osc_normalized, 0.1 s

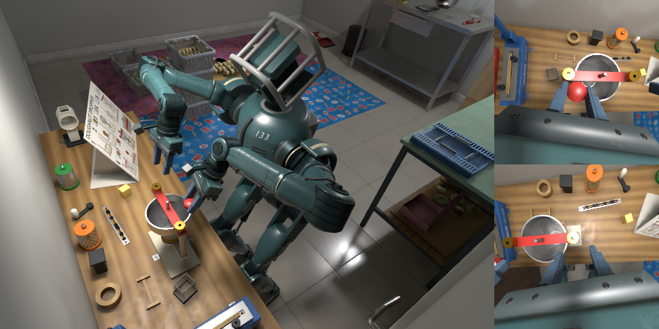R 413 -59 1097, 27 5 -96, 14 -99 -1, 47. L 401 116 1087, 49 -10 -87, -18 -98 1, 32. Base. Camera 630 653 1790, -45 -58 -68, -83 55 8

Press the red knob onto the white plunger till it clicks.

[-0.018, -0.137, 0.002, 0.006, -0.051, 0.012, 0.14, 0.013, -0.111, -0.011, 0.000, 0.000, 0.000, 1.00, 0.000, 0.000, 0.000]
